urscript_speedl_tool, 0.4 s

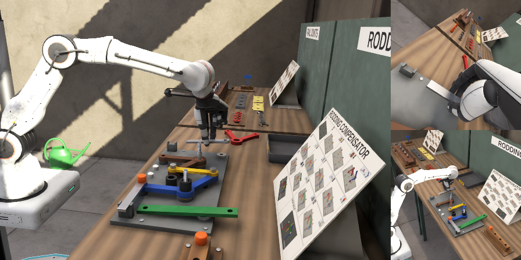R 54 406 1137, 11 99 -2, 27 -1 96, 18, tips 21 47 176, 33 86 178, 9 86 177, -14 60 80, -31 59 72. Base. Camera 1341, 1 31 95, 100 -2 0

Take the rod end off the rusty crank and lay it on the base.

speedl(in_tool([-0.009, 0.005, 0.090, 0.00, -0.03, -0.20]), a=5)
rq_move(249)
set_thumb([0.000, 0.000, 0.000])
set_index([0.000, 0.000, 0.000])
set_middle([0.000, 0.000, 0.000])
set_ring([0.000, 0.000, 0.000])
set_little([0.000, 0.000, 0.000])
set_base([0.000, 0.000, 0.000])
